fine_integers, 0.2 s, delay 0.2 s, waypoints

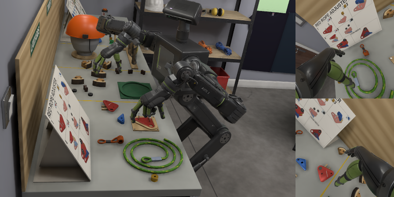R 424 46 1042, 0 0 -100, 100 0 0, 96, tips 15 -12 123, 21 106 124, 4 106 125, -13 107 122, -28 104 102. L 410 463 1026, -4 -5 -100, -99 14 3, 96, tips 15 12 123, 24 -105 124, 6 -106 125, -10 -40 66, -22 -39 60. Base. Camera 963 1452 1659, -43 -79 -44, -90 42 12
42369,4647,104250,-22209,-22210,56,9600,1492,-1201,12307,2112,10563,12425,393,10631,12533,-1256,10666,12163,-2816,10434,10224,41020,46311,102605,20241,-23181,180,9600,1505,1229,12299,2370,-10538,12434,596,-10615,12531,-1009,-4008,6623,-2168,-3933,6000,0,0,0

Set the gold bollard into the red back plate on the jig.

42361,4667,104298,-22208,-22208,35,9600,1492,-1200,12307,2112,10562,12425,393,10631,12533,-1256,10666,12164,-2816,10434,10224,43023,51180,102313,20950,-22795,91,9600,1500,1195,12310,2312,-10563,12425,602,-10616,12531,-1017,-4055,6671,-2076,-3870,5941,0,1,0
